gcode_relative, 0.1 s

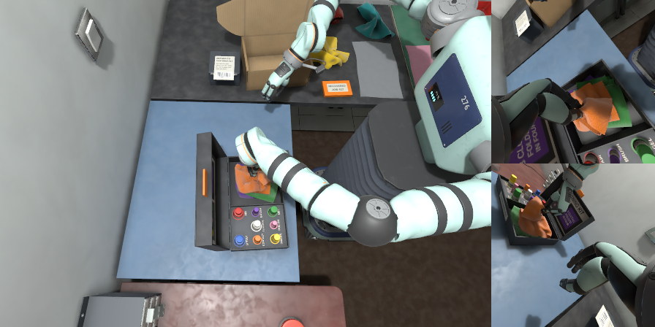R 494 -156 161, 11 8 -99, 82 56 14, 22, tips 13 22 104, 18 57 105, 4 56 105. L 558 90 114, -13 42 -90, -25 86 44, 0, tips 12 -33 104, 19 -41 105, 4 -34 103. Base. Camera 601 379 870, -2 -39 -92, -100 1 2

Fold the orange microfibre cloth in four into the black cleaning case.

T1 G91 G1 X0.0 Y0.0 Z0.0 A0.0 B0.0 C0.0 S22.8
T2 G91 G1 X0.1 Y-4.2 Z-4.2 A1.4 B0.5 C0.2 S0.4
